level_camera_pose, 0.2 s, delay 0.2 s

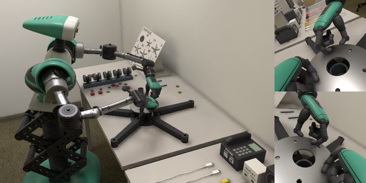R 22 878 1448, -10 94 32, 73 -15 67, 20, tips 12 21 108, 17 69 107, 6 44 75, -10 40 67, -19 34 62. L 45 876 1566, -18 96 -22, -48 11 87, 20, tips 13 -21 108, 17 -69 107, 6 -44 74, -10 -40 66, -19 -33 62. Base. Camera 954, -1 46 89, 100 3 0
R506720612490594532573485567020t500500500i500500500m500500500r500500500l500500500 L511719642482596478452511587020t500500500i500500500m500500500r500500500l500500500 B500500500

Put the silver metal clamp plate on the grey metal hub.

R506720612489594532573486567017t505503499m500501500l501500500 L511720639480595477451511587017t505497498l501500500
